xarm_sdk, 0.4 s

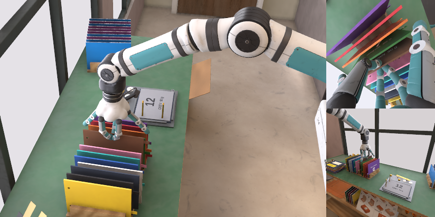R 760 -64 170, 0 1 -100, -4 100 1, 1, tips 0 -8 146, 103 -33 138, 6 7 146, -6 7 146, -101 -33 139. Base. Camera 462 920 1076, 11 -78 -61, -98 -19 6
arm.set_servo_cartesian([760.0, -64.2, 170.1, 179.7, -0.2, -177.6])
arm.set_gripper_position(8)
arm.move_thumb(0.0, -8.1, 145.5)
arm.move_index(102.8, -33.3, 137.8)
arm.move_middle(5.6, 6.9, 146.2)
arm.move_ring(-5.9, 6.9, 146.0)
arm.move_little(-100.8, -32.6, 139.4)
base.move(0.0, 0.0, 0.0)

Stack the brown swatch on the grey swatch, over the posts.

arm.set_servo_cartesian([737.7, -64.9, 256.2, 179.7, -0.2, -177.6])
arm.set_gripper_position(49)
arm.move_thumb(0.0, 13.4, 130.1)
arm.move_index(96.5, -31.2, 142.1)
arm.move_middle(-7.7, -9.9, 131.7)
arm.move_ring(6.6, -9.8, 131.5)
arm.move_little(-100.2, -32.8, 139.8)
base.move(0.0, -0.2, 0.0)
